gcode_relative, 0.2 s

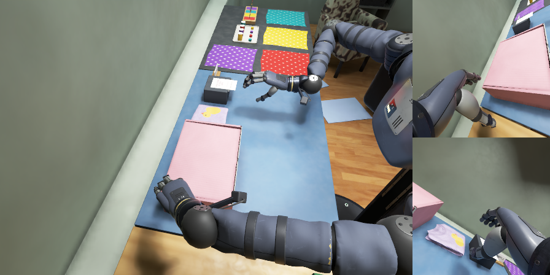R 534 -203 953, 74 0 -68, 68 0 74, 70, tips 15 4 124, 21 89 125, 4 89 126, -13 90 122, -27 90 109. L 684 337 977, 15 -18 -97, -63 74 -24, 96, tips 15 12 123, 21 -105 124, 4 -107 125, -13 -107 122, -28 -105 102. Base. Camera 551 648 1588, 14 -66 -73, -98 -19 -1

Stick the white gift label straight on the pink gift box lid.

T1 G91 G1 X1.6 Y-33.3 Z-7.6 A0.0 B-2.2 C0.1 S70.6
T2 G91 G1 X-12.8 Y7.9 Z-0.5 A-1.0 B-1.4 C-0.2 S96.0
